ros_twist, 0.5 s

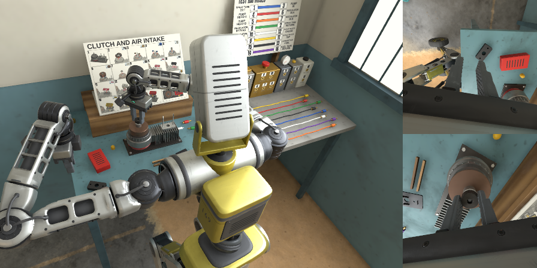R 488 84 912, 0 1 -100, 81 59 0, 27. L 286 375 977, 0 0 -100, 97 -26 0, 23. Base. Camera -381 362 1696, 60 -42 -68, -49 -87 10

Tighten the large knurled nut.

right_twist: {linear: {x: 0.001, y: -0.001, z: 0.000}, angular: {x: -0.01, y: 0.00, z: -1.11}}
right_gripper: {position: 0.038}
left_twist: {linear: {x: 0.000, y: 0.000, z: 0.000}, angular: {x: 0.00, y: 0.00, z: 0.00}}
left_gripper: {position: 0.023}
cmd_vel: {linear: {x: 0.000, y: 0.000}, angular: {z: 0.000}}
